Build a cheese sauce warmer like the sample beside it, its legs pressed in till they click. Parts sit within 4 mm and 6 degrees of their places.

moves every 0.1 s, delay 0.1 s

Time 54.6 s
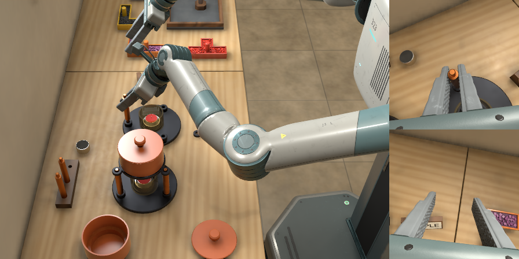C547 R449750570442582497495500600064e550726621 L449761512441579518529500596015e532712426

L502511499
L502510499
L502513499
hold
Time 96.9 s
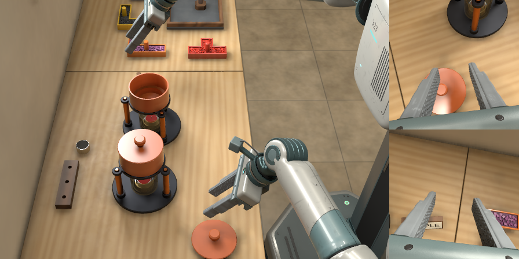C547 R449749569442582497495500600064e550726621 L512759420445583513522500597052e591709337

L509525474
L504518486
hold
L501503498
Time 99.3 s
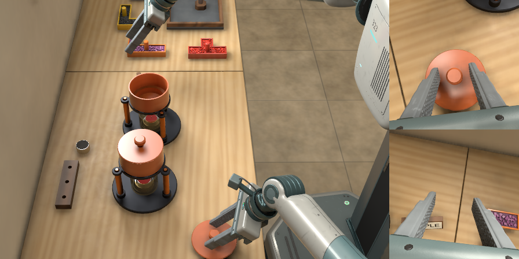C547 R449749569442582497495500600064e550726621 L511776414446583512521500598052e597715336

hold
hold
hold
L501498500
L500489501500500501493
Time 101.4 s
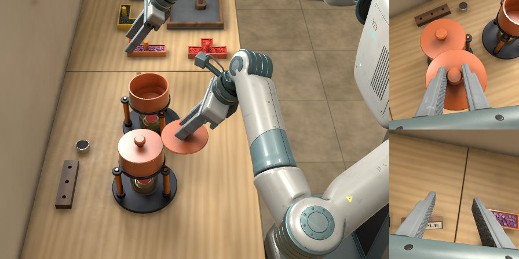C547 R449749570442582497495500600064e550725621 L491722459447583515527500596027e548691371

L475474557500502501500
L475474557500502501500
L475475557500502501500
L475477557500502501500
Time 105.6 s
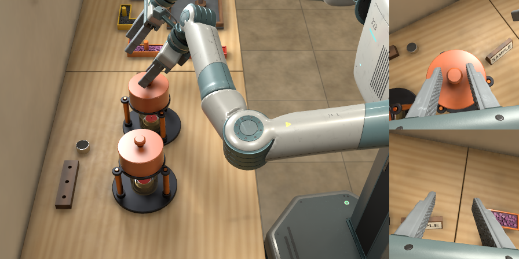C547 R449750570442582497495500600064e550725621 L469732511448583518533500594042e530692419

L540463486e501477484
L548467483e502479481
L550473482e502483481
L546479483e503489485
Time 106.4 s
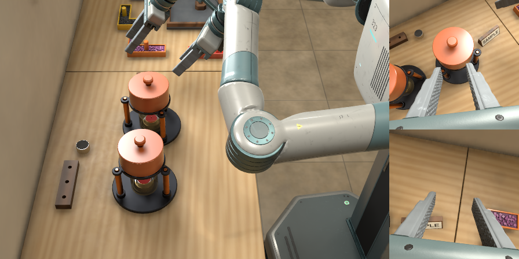C547 R449749570442582497495500600064e550726621 L493715503447583518533500594042e531683409

hold
hold
hold
hold
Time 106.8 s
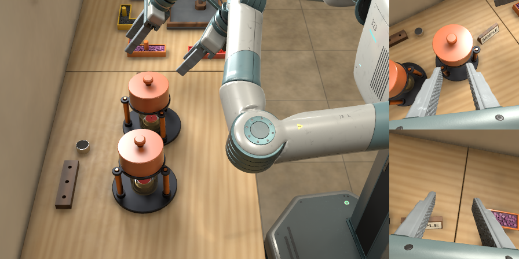C547 R449750570442582497495500600064e550726621 L494715503448583518533500594042e531683409

hold
hold
hold
hold
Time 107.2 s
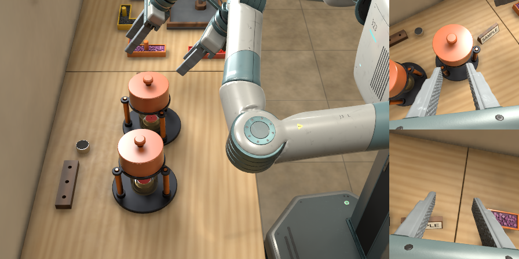C547 R449749570442582497495500600064e550726621 L494715503448583518533500594042e531683409

hold
hold
hold
hold
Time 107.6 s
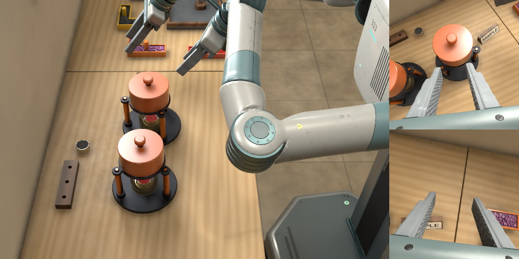C547 R449749570442582497495500600064e550726621 L494715503448583518533500594042e531683409

done
